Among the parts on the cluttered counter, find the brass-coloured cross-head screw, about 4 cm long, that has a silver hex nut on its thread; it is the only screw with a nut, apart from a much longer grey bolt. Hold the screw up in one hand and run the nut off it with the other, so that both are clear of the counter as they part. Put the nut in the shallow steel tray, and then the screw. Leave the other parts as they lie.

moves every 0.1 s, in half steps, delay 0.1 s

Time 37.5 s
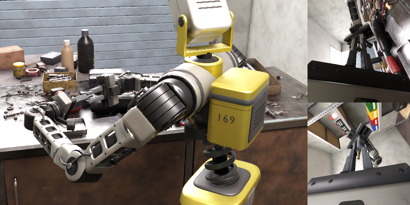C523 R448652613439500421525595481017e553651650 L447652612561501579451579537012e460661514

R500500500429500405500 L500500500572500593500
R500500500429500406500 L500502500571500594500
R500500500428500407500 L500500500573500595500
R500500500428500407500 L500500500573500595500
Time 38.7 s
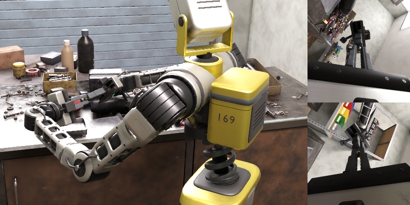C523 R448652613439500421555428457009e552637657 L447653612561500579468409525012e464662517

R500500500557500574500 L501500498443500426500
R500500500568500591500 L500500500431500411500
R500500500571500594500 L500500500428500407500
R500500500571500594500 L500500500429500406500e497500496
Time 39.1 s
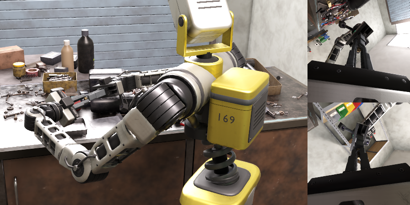C523 R448652613439500421577476441009e552641656 L447653612561500580434443550012e463662516

R500500500571500595500 L500500500429500405500
R500500500573500595500 L500500500427500405500
R500500500573500595500 L500500500427500405500
R500500500571500594500 L500500500429500406500
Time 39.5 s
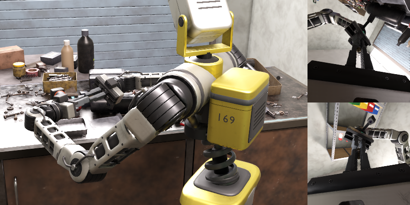C523 R448652613439500420564559451009e553647652 L447653612561500580423527558012e461661515

R500500500571500594500 L500500500428502407500e496496495
R500500500571502595500 L500500500427502406500
R500500500571500594500 L500500500427500405500
R500500500572500593500 L500500500427500405500
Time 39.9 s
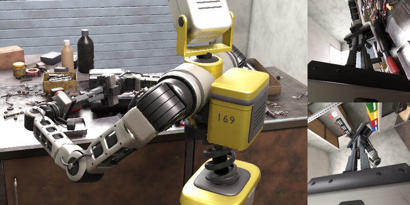C523 R448652613439500421505600496009e553653648 L447653612561500579467591525012e460660514

R500500500572500593500 L501500498428500407500
R500498500571500594500 L500500500428500407500
R500498500571500595500 L500500500427500405500
R500500500571500594500 L498500499427500405500e494494495
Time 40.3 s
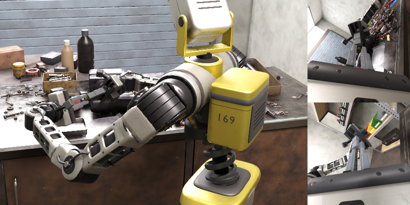C523 R448652613439500421437561548009e552659643 L447652612561500580542585468012e457659511

R500500500571500594500 L498500499428500407500
R500500500571500594500 L500502500428500407500
R500500500571500595500 L500502500427500405500
R500498500573500595500 L500500500427500405500
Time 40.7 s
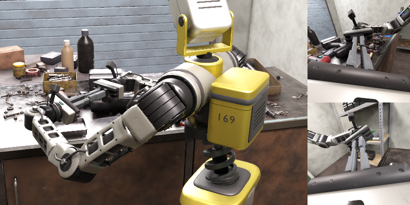C523 R448653613439500421421489561009e551662639 L447652612561500579577525441012e456658510

R500498500573500595500 L500500500428500407500
R500498500571500594500 L500500500428500407500
R500500500565500587500 L498502499433500412500e490492493
R500500500541500557500 L498502499457500444500
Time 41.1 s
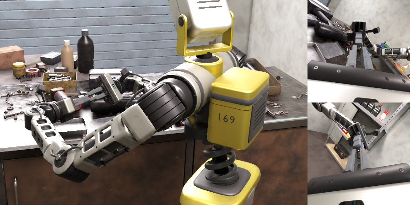C523 R448652613439500421456417534009e549666634 L447652612561500579565442450012e452655508

R500500500516500522500 L500502500484500478500
L500500500
hold
R500498500500500500510
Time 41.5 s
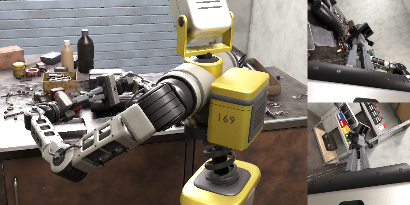C523 R448653613439500421478404516009e548667633 L447652612561500579547420464012e452654507

R500500500500500500508
R500500500
hold
R500500500495500493500 L500500500504500506500
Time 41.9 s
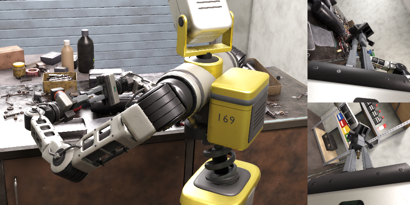C523 R448652613439500420478404516017e548667633 L447653612561500579547420464012e452655507

R500500500470500462500 L500500500527500539500
R500500500445500427500 L500498500557500574500
R500500500432500409500 L502500501571500590500
R500500500429500405500 L500500500572500593500
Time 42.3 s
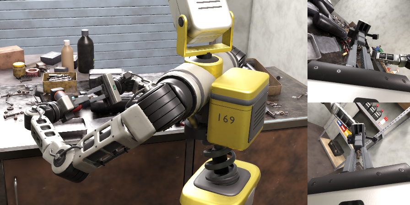C523 R448652613439500420454418535017e549666635 L447653612561500579566444450012e453655508

R500500500427500405500 L500500500571500594500
R500500500427502405500 L500500500571500594500e516512513
R502500501428500407500 L500500500571500594500
R502500501428500407500 L500500500573500595500
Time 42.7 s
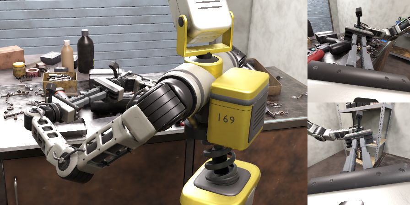C523 R448652613439500421421492561017e551662639 L447653612561500579576527441012e456658510

R499500502429500405500 L500500500573500594500
R500500500427500405500 L502500501572500593500
R500500500427500405500 L500500500571500595500
R500500500429500406500 L500500500573500595500
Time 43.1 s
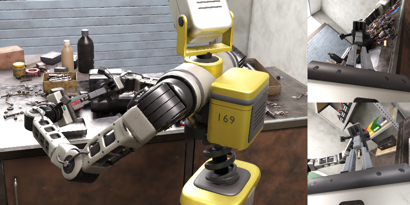C523 R448652613439500421451579537017e552656645 L447653612561500579524595481012e458660512

R500500500428500407500 L500498500573500594500
R502500501428500407500 L500500500572500593500
R502500501429500405500 L500500500571500595500e512508511
R500500500429500406500 L500500500571500594500
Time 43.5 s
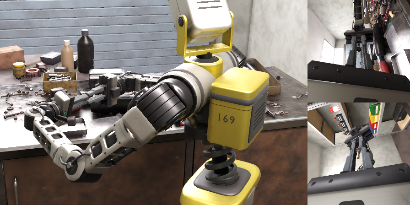C523 R448652613439500421516598487017e553651650 L447652612561500579458585532012e460661514

R500500500429500406500 L499500502573500594500
R500500500429500405500 L500500500573500595500
R500500500427500406500 L502500501571500594500
R500500500427500406500 L500498500572500593500
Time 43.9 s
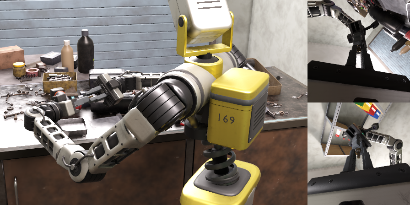C523 R448652613439500421565557450017e553647653 L447653612561500579423524559012e461661515

R500500500429500405500 L500500500573500594500
R499500502429500406500 L500502500573500595500e511504510
R500500500428498407500 L500500500571500594500
R502500501432500414483 L500500500567500588500
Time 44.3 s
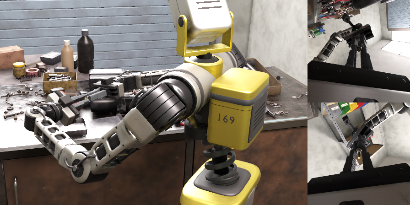C523 R448652613439500421576473441017e553641656 L447653612561500580436441549012e463662516

R502500501458500445500 L500500500543500556500
R500500500484500478500 L500500500516500522500
hold
R500500500505500507500 L500500500494500495500
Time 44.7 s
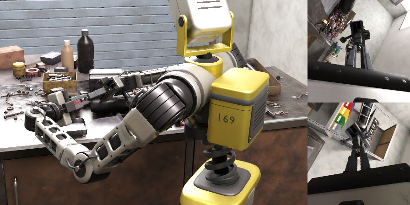C523 R448652613439500421555428458009e552637657 L447652612561500580468408524012e464662517

R500500500531500541500 L500500500470500462500
R500500500557500574500 L500500500443500426500
R500500500569500589500 L500500500430500408500
R500500500572500593500 L500500500429500406500e499498497
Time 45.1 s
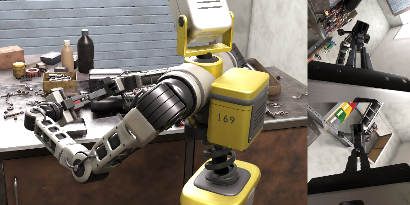C523 R448652613439500421571456445009e553640656 L447652612561500580446427542012e463662517

R500500500573500595500 L500500500429500406500
R500500500571500595500 L500500500429500405500
R500500500572500593500 L500500500427500406500
R500500500572500593500 L500500500427500406500
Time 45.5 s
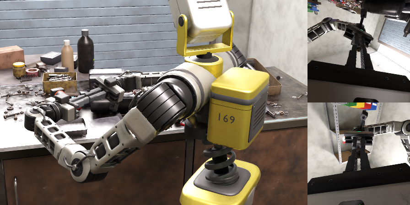C523 R448652614439499421573540444009e553645653 L447652612561500580421505560012e462661516

R500500500573500595500 L500500500429500406500e496498495
R501502498571500594500 L500500500429500406500
R500500500571500594500 L500500500427500405500
R501500498571500595500 L500500500427500406500
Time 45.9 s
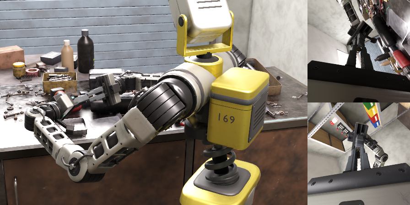C523 R448652614439500421514598489009e553653648 L447653612561500580460586531012e460661513

R500500500571500594500 L500500500428500407500
R500500500572500593500 L500500500429500406500e494496495
R498500499571502595500 L500500500427500405500
R500500500573500595500 L500500500427500405500
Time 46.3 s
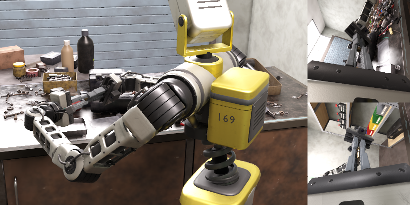C523 R448652614439500420456583534009e553656645 L447652612561500580518597487012e458660512

R500500500571500595500 L500500500429500405500
R500498500571500594500 L500500500428500407500
R500500500571500594500 L500500500427500406500e490494493
R500498500571500595500 L500500500427500405500
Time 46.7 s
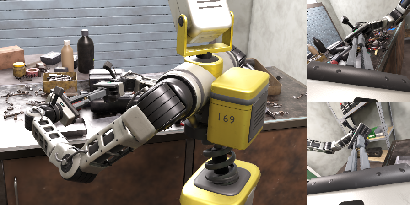C523 R448653614439500420421511560009e551661640 L447652612561500579571545446012e456658510

R498500499571502594500 L500500500429500406500
R498500499571502594500 L500500500429500406500
R500498500571500594500 L500500500429500406500
R500500500567500588500 L500500500433500412500
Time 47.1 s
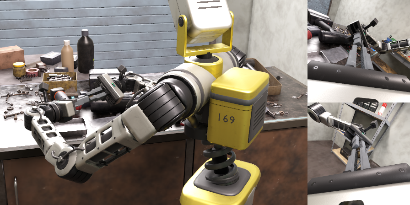C523 R448652614439500421449424539009e549666634 L447652612560500580569451447012e453656508

R500500500542500558500 L500500500457500444500
R500500500516500522500
L500500500497500496500
hold
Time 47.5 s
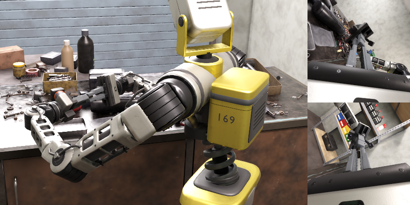C523 R448653614439500421478404517009e548667633 L447652612560500580547419464012e452654507

hold
R500500500500500500510
R500500500500500500508
hold
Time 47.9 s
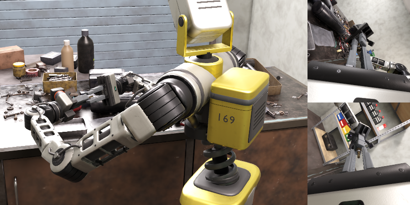C523 R448653614439500421478404517019e548667633 L447652612561500580547419464012e452654507

hold
R500500500495500493500 L500500500505500507500
R500500500470500462500 L500500500530500538500
R500498500445500427500 L500500500557500574500e514514512
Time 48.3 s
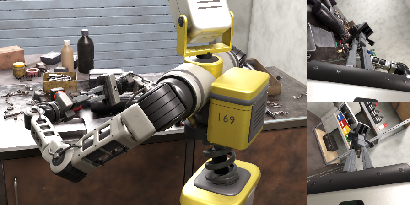C523 R448653614439500421473406520017e548667633 L447652612560500580551424461012e452654507

R500500500432500409500 L502502501568500591500
R500500500428500407500 L502500501571500595500
R500500500427500406500 L500500500571500594500
R500500500427500405500 L500500500571500594500
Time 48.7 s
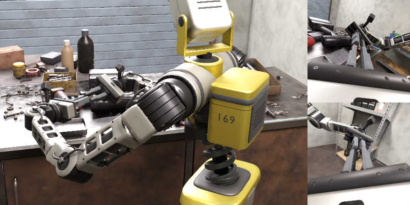C523 R448652614439500421427460556017e550664637 L447652612561500580579495439012e455657509

R500500500429500406500 L500500500571500594500
R500500500429500406500 L500500500573500595500
R500500500429500405500 L500500500573500595500e516510513
R500500500427500405500 L500500500572500593500
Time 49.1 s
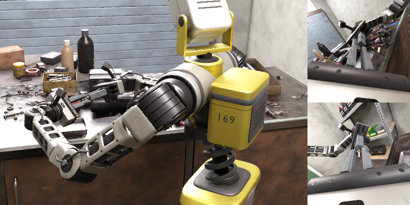C523 R448652613439500421429545554017e552660642 L447652612561500580554574459012e457658511

R500500500427500406500 L500500500572500593500
R500500500428500407500 L500500500571500595500
R500500500429500406500 L500500500571500594500
R502500501429500406500 L500500500573500595500
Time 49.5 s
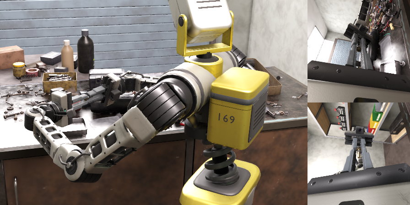C523 R448652614439500421481597514017e553655646 L447652612561500580490599507012e459660513

R500500500429500405500 L500500500573500595500
R500500500429500406500 L500500500572500593500
R500500500428500407500 L500500500572500593500e512506513
R500500500428500407500 L500500500573500595500
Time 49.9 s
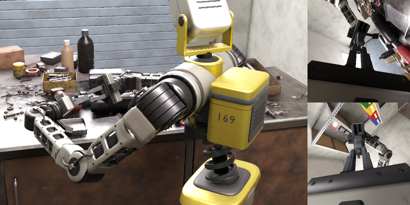C523 R448652614439500421547580464017e553649651 L447653612561500580433554551012e461661514

R500500500427500405500 L500500500573500595500
R499500502429500406500 L500500500571500594500
R500500500428500407500 L500500500571500594500
R500500500428500407500 L500500500571500595500
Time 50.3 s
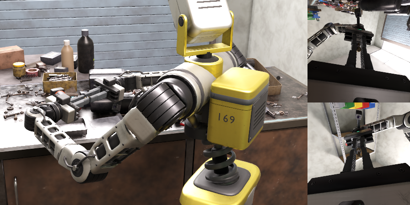C523 R448652614439500421579506439017e553644654 L447653612560500580424470558012e462662516

R500500500429498406500 L500500500571500594500e508504511
R500500500433498412483 L502500501567500588500
R502500501457500444500 L501498503543500556500
L500500500516502522500
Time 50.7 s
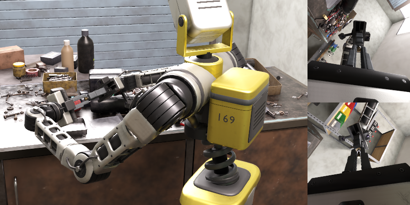C523 R448652614439500421556429457009e552638657 L447653612560500580467409525012e464663517

hold
R500500500506500505500 L498500499495500493500
R500500500530500538500 L500500500471498460500
R500500500557500574500 L500500500445498427500
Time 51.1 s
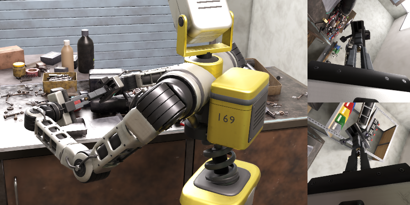C523 R448652614439500421563439452009e553638657 L447652612561500580458415532012e464662517

R500502500568500591500 L500500500431500411500
R500500500571500594500 L500498500428502407500
R500500500571500594500 L500500500427500405500e496498498
R500500500572500593500 L500500500427500405500
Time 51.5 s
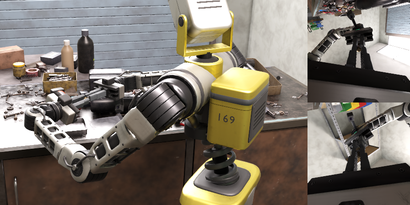C523 R448652614439499421579509439009e553643655 L447652612561500579424472559012e462662516

R500502500573502594500 L500500500429500406500
R500500500573502595500 L500500500429500406500
R500500500571500594500 L501500498427500405500
R500500500572500593500 L500498500427500405500
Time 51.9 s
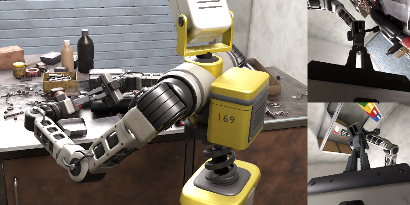C523 R448652614439500421545582465009e554648652 L447653612560500580434556550012e461661515

R500500500572500593500 L500500500428500407500e495498497
R500500500571500594500 L500500500428502407500
R500500500571500595500 L500500500429500405500
R500500500571500595500 L500500500427500405500
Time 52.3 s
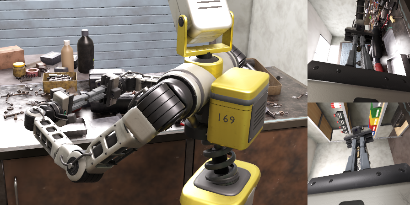C523 R448652614439500421471593522009e553656646 L447652612561500580501600500012e459660513

R500500500573500595500 L501500498427500405500
R500500500573500595500 L500500500427500405500
R500500500571500595500 L500500500429500405500
R498498499571500594500 L498500499428502407500e491492495
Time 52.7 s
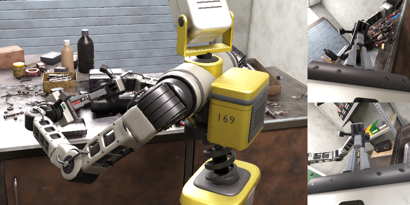C523 R448653614439500421425532558009e552660641 L447652612560500580562563454012e457659511

R500498500571500595500 L498500499428502407500
R500498500571500594500 L500500500427500405500
R500500500571500594500 L500502500427498405500
R500500500571500594500 L500502500428500407500
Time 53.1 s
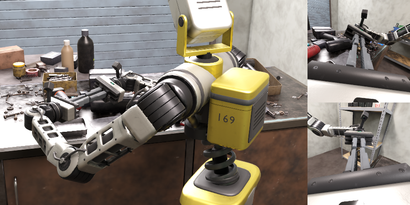C523 R448653614439500421432448552009e550664637 L447652612561500580578482441012e455657509

R500498500571500594500 L500500500428500407500
R500498500567500588500 L500500500433500412500
R501498498543500556500 L500500500458500442500e496496498
R500500500516500522500 L500502500484500478500
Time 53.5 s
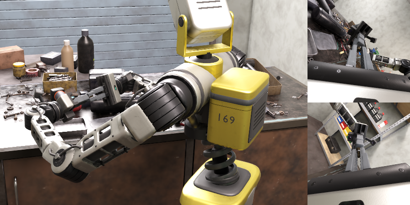C523 R448652614439500421475405519009e548666634 L447652612561500579550423461012e452655507

hold
hold
R498498499498502499510
R500500500498502499508
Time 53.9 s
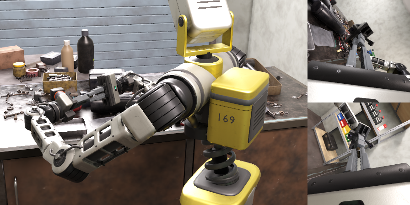C523 R448652614439500420478404516012e548667633 L447652612561500579547420464012e452655508

R500502500495500493500 L500500500504500506500
R500500500470500462500 L500498500529500540500
R500500500444500429500 L498498499557500574500
R500500500431500411500 L500500500569500589500
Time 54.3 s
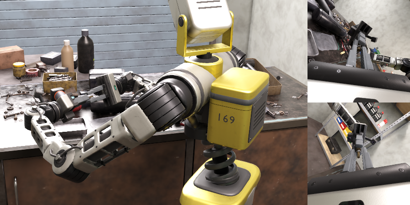C523 R448652614439500421454418536017e549666635 L447652612561500580566445450012e453656508

R500500500429500405500 L502500501572500593500
R500500500427500405500 L500500500571500594500
R500500500427500406500 L500500500571500594500e514512512
R500500500428500407500 L500500500573500595500
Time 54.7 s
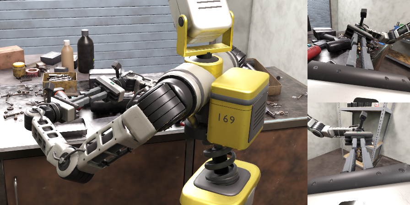C523 R448652614439500421422481560017e551663638 L447652612561500579578517440012e455657509

R502500501429500406500 L500500500573500595500
R500500500427500405500 L500500500571500595500
R500500500427500406500 L500500500572500593500
R500500500428500407500 L500500500573500594500
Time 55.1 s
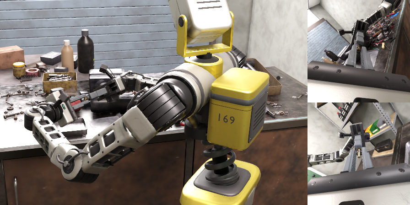C523 R448652614439500421439563547017e552659643 L447653612561500579540586469012e457659511

R500500500429500406500 L500500500573500595500
R500500500429498405500 L502500501571500595500e514506512
R500500500427500406500 L500500500572500593500
R502500501428500407500 L500500500572500593500
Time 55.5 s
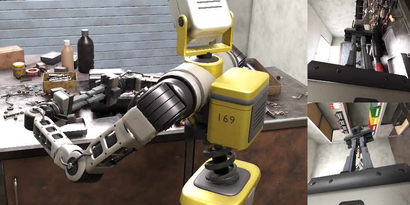C523 R448652614439500421499600501017e553654648 L447652612561500579473594521012e460660513

R500500500429500405500 L500500500573500595500
R499500502429500406500 L500498500573500595500
R500500500429500406500 L500500500571500594500
R500500500427500406500 L500500500571500594500
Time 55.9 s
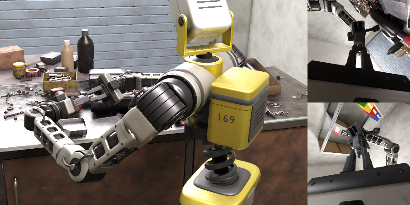C523 R448653614439500421560566454017e554648652 L447652612561500579425534557012e461661515

R500500500427500406500 L500500500573500595500e510506512
R500500500429498406500 L502500501573500594500
R500500500429498406500 L502500501572500593500
R500500500429500405500 L500500500571500595500
